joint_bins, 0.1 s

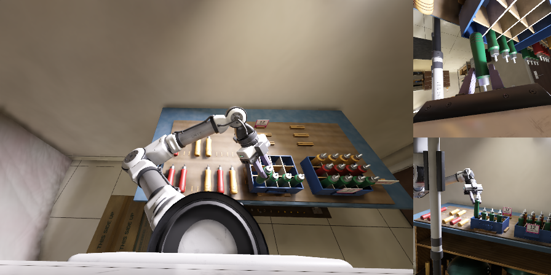R joints -51 65 83 132 -116 -83 54, 466 -206 975, -55 -53 -65, 70 -72 0, 30. Torso joints 667. Base. Camera 245 1 1451, 61 1 -79, 2 -100 0

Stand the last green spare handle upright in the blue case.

127 126 131 127 131 128 130 41 128 128 128 128
